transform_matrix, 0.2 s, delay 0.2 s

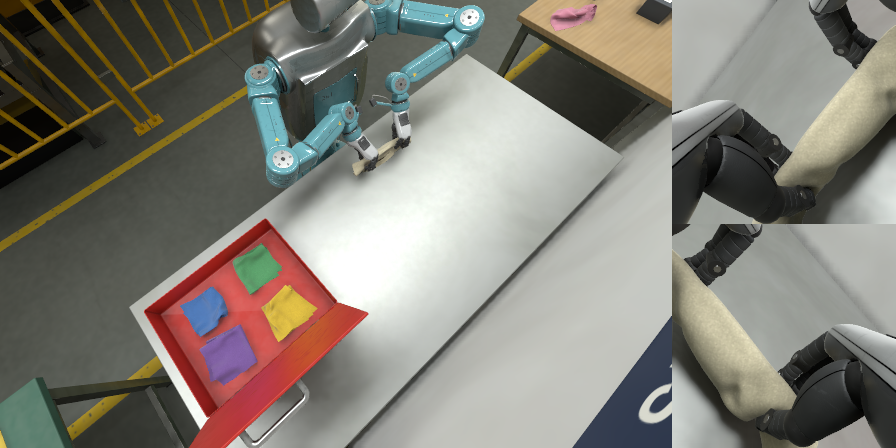R 411 -66 50, -1 0 -100, 99 14 -1, 14, tips 17 28 125, 22 58 125, 4 55 126. L 425 79 51, 0 0 -100, -95 31 0, 7, tips 19 -25 125, 25 -50 126, 4 -44 124. Base. Camera 871 -535 1039, -32 21 -92, 63 77 -4
right matrix: -0.138 0.990 -0.007 0.411 0.990 0.138 0.000 -0.066 0.001 -0.007 -1.000 0.050; gripper: 0.014; thumb: 0.017 0.028 0.125; index: 0.022 0.058 0.125; middle: 0.004 0.055 0.126
left matrix: -0.311 -0.950 -0.004 0.425 -0.950 0.311 0.000 0.079 0.001 0.004 -1.000 0.051; gripper: 0.007; thumb: 0.019 -0.025 0.125; index: 0.025 -0.050 0.126; middle: 0.004 -0.044 0.124
base: 0.000 0.000 0.000

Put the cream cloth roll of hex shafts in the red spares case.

right matrix: -0.139 0.990 -0.007 0.411 0.990 0.139 0.001 -0.066 0.002 -0.007 -1.000 0.051; gripper: 0.000; thumb: 0.017 0.050 0.119; index: 0.021 0.045 0.120; middle: 0.004 0.047 0.122
left matrix: -0.315 -0.949 -0.005 0.425 -0.949 0.315 -0.001 0.079 0.002 0.004 -1.000 0.052; gripper: 0.000; thumb: 0.017 -0.050 0.118; index: 0.019 -0.035 0.119; middle: 0.004 -0.041 0.122
